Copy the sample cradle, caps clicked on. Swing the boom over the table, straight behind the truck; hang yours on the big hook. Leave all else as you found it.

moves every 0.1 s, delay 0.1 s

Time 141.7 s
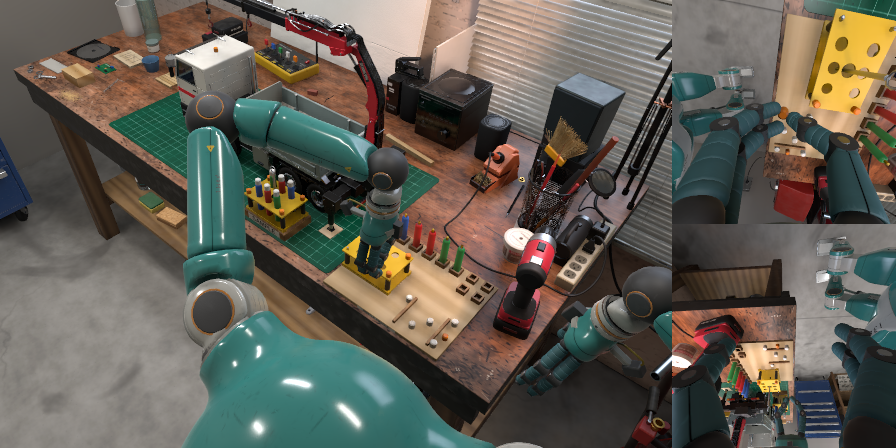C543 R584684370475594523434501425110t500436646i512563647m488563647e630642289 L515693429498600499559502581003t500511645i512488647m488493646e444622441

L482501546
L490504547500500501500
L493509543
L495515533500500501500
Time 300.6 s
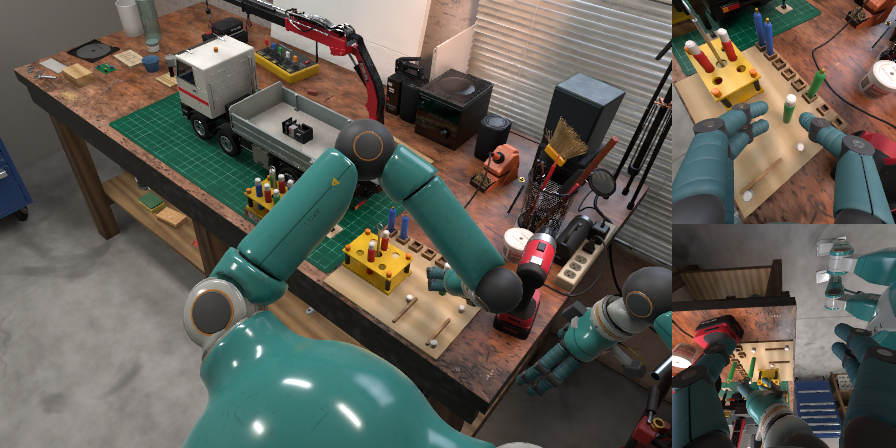C543 R584684370475594523434500425110t500436646i512563647m488563647e630641289 L556699425489573567599500516034t500526646i512475647m488475647e506618421

L501489502483495497500t500495500i500505500m500505500
L501489504483495496500i500506500m500506500
L500490506483495496500t500495500i500506500
L500492508482495496500t500497499i500503499m500503499
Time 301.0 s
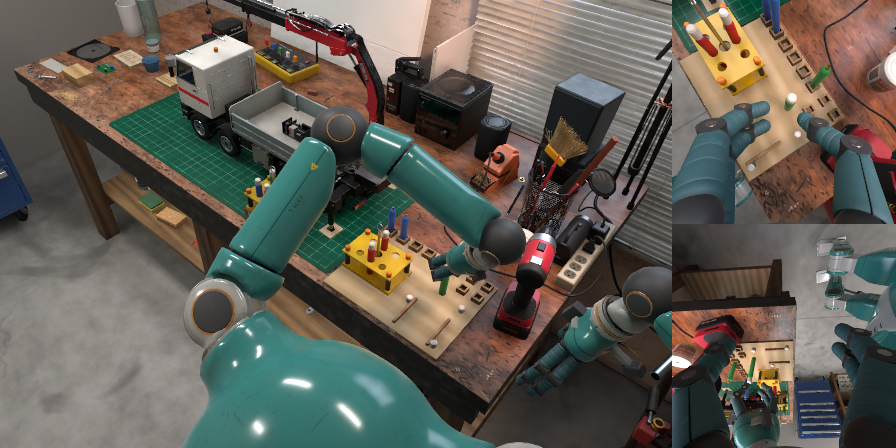C543 R584684370475594523434501425110t500436646i512563647m488563647e630641289 L556695426489588545597500524026t500522646i512479647m488479647e497619429

L501494509482495495500t500494498i500505498m500505498
L501496511483495495500t500499500i500501500m500501500
L501497511483495495500
L501499512483494494500i500499501
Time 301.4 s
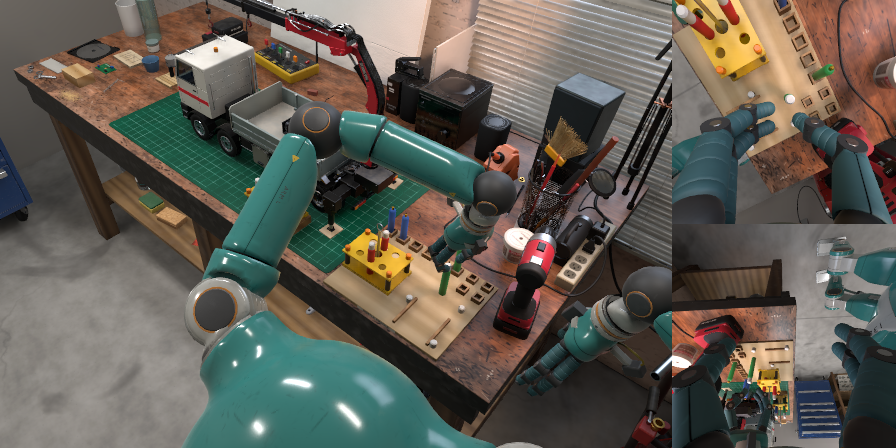C543 R584684370475594523434501425110t500436646i512563647m488563647e630641289 L556692430493598521595500531018t500518645i512482646m488483646e488624437

L501501512484495494500
L501506509489497496500
L500510506495498498500
L500509503
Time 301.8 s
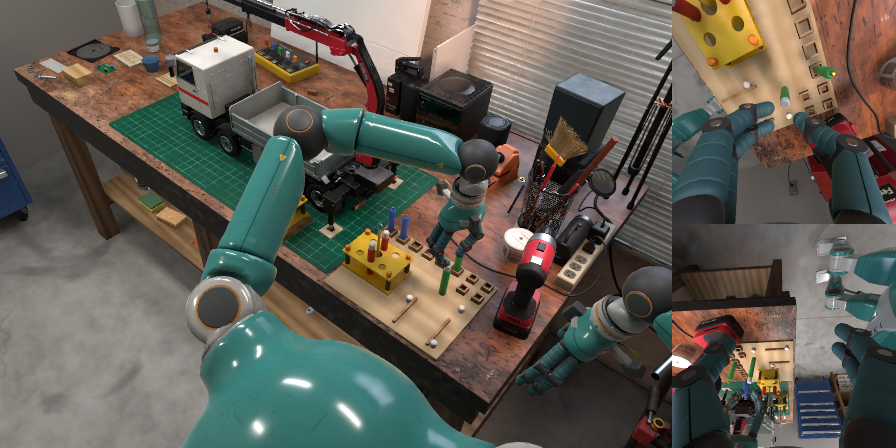C543 R584684370475594523434500425110t500436646i512563647m488563647e630641289 L557694434499600501593500537020t500519645i512482647m488482647e483629442

L500506501e500500500
L500503500500500500500e501499499
Le501499499
hold
